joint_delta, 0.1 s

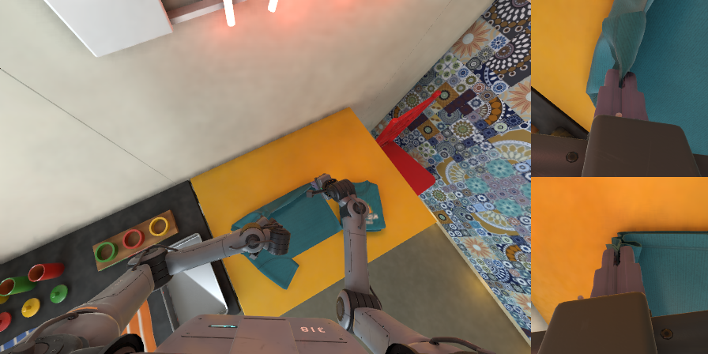R joints -5 -1 9 89 -32 -60 84, 470 -216 842, 38 21 -90, -79 -43 -44, 4. L joints 14 16 -73 100 -24 -103 49, 283 29 885, 31 31 -90, -65 -62 -44, 4. Torso joints 592. Base. Camera 212 2 1697, 31 1 -95, 3 -100 0

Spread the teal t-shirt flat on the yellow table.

R487499510502493533495499 L513478461462522484551499 B500500500
